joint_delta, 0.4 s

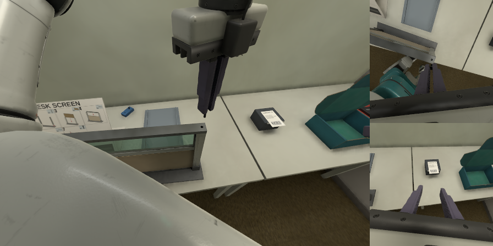R joints -3 123 9 124 -71 37 18, 490 -287 360, 61 25 -75, 38 -93 0, 49. L joints 121 30 -85 108 -58 100 143, 348 92 394, 0 0 -100, 87 -48 0, 8. Torso joints 399. Base. Head 28 50. Camera 138 36 584, 57 30 -77, 47 -88 0

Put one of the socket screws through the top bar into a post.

R500500501500501500500500 L523506450518506458575492 B500500500 E500500
